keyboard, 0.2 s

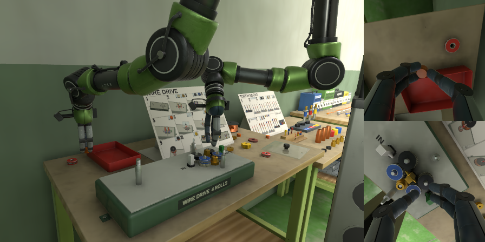R 109 240 718, 0 100 -1, -10 1 99, 18, tips 0 -18 145, 12 17 146, -12 17 146. L -321 281 731, 0 100 0, -44 0 90, 11, tips 0 12 144, 12 -14 147, -12 -17 146. Base. Camera 360, 1 24 97, 100 -3 0

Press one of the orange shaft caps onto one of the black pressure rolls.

R> d14 f1 w29 e8 x1 L> d36 r20 s4 e3 x11
